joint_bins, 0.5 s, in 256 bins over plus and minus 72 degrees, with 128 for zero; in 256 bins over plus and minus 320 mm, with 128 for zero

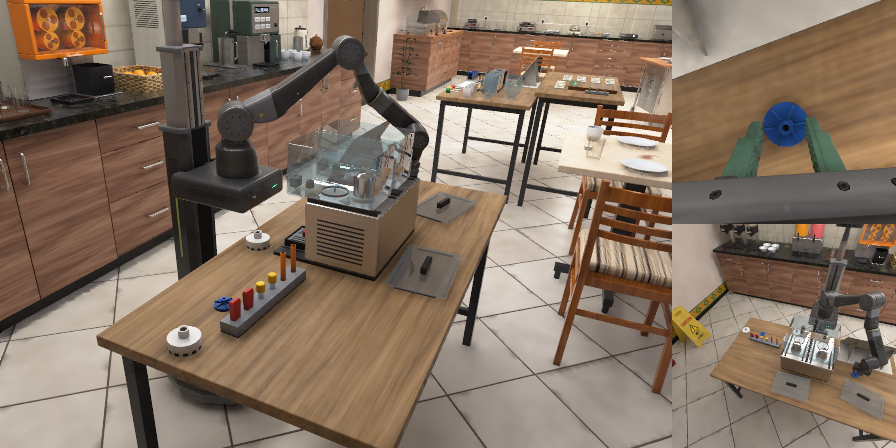R joints -36 65 62 12 62 44, 543 330 51, -23 6 -97, 25 97 0, 40. Torso joints 455. Base. Camera 1056 -1365 714, -37 83 -42, 90 43 4

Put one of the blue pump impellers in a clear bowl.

128 132 127 128 125 127 92 128 128 128 128
